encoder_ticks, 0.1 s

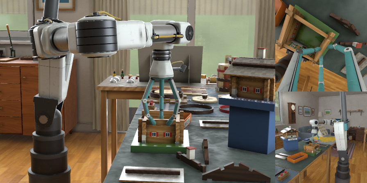R joints 106 61 -95 120 -86 89 -31, 433 -204 98, 1 2 -100, -1 -100 -2, 27, tips 0 -7 200, 22 14 200, -23 13 199. Torso joints 252. Base. Camera 432 -1606 425, -5 99 -16, 100 6 1
3253,2747,964,3411,1074,3059,1695,27,0,-7,200,22,14,200,-23,13,199,252,0,0,2048

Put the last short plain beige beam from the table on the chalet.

3253,2747,964,3411,1074,3059,1695,51,0,-19,200,39,24,200,-40,23,199,252,0,0,2048
